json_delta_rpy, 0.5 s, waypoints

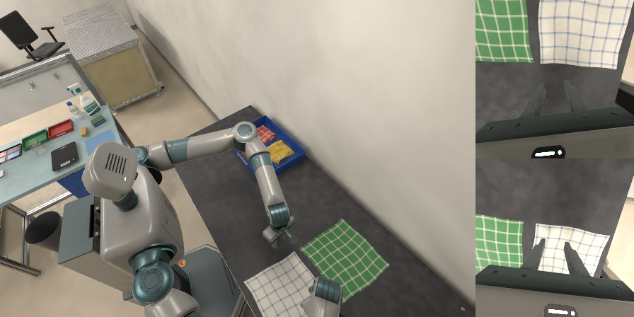R 507 -410 89, 0 0 -100, -99 -14 0, 49. L 490 -140 94, 0 1 -100, -94 -33 -1, 48. Base. Camera 320 -497 1150, 12 63 -77, 93 -35 -13

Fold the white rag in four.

{"right": {"position": {"x": -47.8, "y": -7.2, "z": -35.9}, "rotation": {"roll": 0.0, "pitch": 0.0, "yaw": -0.5}}, "left": {"position": {"x": -54.7, "y": -80.6, "z": -41.3}, "rotation": {"roll": -0.2, "pitch": -0.1, "yaw": -10.7}, "grip": 0.40}}
